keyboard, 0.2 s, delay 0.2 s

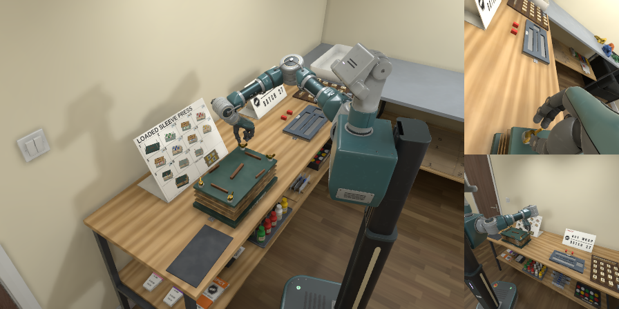R 43 894 1261, 0 100 0, 85 0 53, 18, tips 14 30 125, 23 63 125, 6 63 125, -10 41 66, -22 40 59. Base. Camera 1062, 0 61 79, 100 0 0

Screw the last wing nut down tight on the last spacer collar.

> a1 f3 q8 x1
